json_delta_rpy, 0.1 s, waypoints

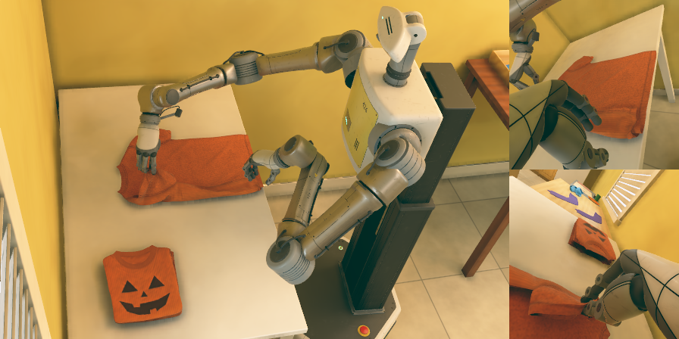R 719 -105 872, 3 17 -99, 19 97 17, 0, tips 18 45 135, 27 56 136, 3 51 135, -11 50 131. L 367 -42 893, 0 0 -100, -76 65 0, 35, tips 14 -25 134, 25 -77 136, 7 -76 136, -12 -77 132. Base. Camera 754 1275 2365, -18 -66 -72, -98 14 12

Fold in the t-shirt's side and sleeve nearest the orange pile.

{"right": {"position": {"x": 0.8, "y": -7.8, "z": -6.8}, "rotation": {"roll": 1.6, "pitch": -0.1, "yaw": -1.0}, "thumb": {"thumb_x": 5.0, "thumb_y": 37.2, "thumb_z": -20.9}, "index": {"index_x": -8.6, "index_y": -25.0, "index_z": -12.7}, "middle": {"middle_x": 3.0, "middle_y": -9.8, "middle_z": -5.4}, "ring": {"ring_x": 0.1, "ring_y": 1.6, "ring_z": 0.6}}, "left": {"position": {"x": -0.1, "y": 0.6, "z": 0.1}, "rotation": {"roll": 0.3, "pitch": 0.0, "yaw": -0.1}, "thumb": {"thumb_x": 0.0, "thumb_y": 0.2, "thumb_z": 0.0}}}
